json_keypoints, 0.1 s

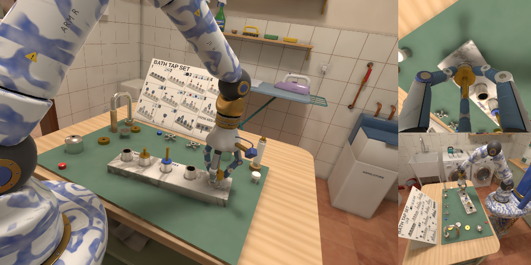R 444 -209 77, 0 -1 -100, -55 83 0, 34, tips 0 -25 146, 22 13 146, -21 12 146. Base. Camera -48 -334 440, 84 33 -44, 42 -90 13
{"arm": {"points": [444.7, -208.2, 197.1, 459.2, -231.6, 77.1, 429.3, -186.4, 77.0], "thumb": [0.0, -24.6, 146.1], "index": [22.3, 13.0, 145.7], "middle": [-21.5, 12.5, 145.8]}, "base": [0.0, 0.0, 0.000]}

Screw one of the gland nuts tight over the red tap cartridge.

{"arm": {"points": [443.5, -208.3, 198.0, 450.3, -227.2, 78.0, 435.5, -190.6, 77.9], "thumb": [0.0, -1.7, 134.8], "index": [-3.5, -1.6, 130.5], "middle": [4.9, -3.1, 130.1]}}
